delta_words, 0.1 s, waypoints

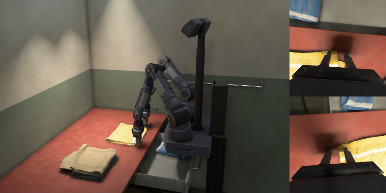R -10 932 2056, -4 99 -16, -28 -17 -95, 40. L -56 934 1770, 1 100 3, -28 3 -96, 43. Base. Camera 1768, -1 32 95, 100 2 0

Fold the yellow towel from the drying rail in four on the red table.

R left 1 down 1 near 3 tipaway 0 close 13 L down 2 away 2 tipaway 0 close 7 B500500500
